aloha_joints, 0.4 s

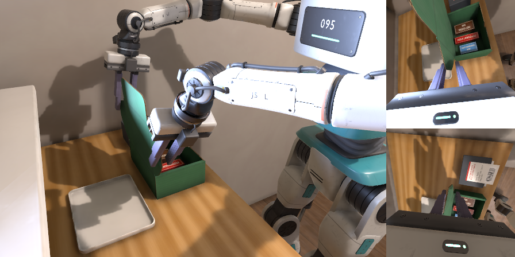R joints 100 29 -109 57 -78 72 -77, 651 -254 188, 19 4 -98, -96 -22 -19, 31. L joints 85 34 -92 87 89 -54 -27, 581 50 163, 27 -45 -85, -96 -22 -19, 31. Torso joints 388. Base. Camera 650 591 524, -23 -86 -46, -96 26 0
[1.487, 0.586, -1.605, 1.526, 1.557, -0.934, -0.470, 0.24, 1.741, 0.514, -1.897, 1.003, -1.358, 1.264, -1.340, 0.24, 0.388, 0.000, 0.000, 0.000]

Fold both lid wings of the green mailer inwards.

[1.488, 0.586, -1.604, 1.526, 1.557, -0.936, -0.470, 0.16, 1.742, 0.519, -1.897, 1.011, -1.359, 1.263, -1.337, 0.16, 0.388, 0.000, 0.000, 0.000]
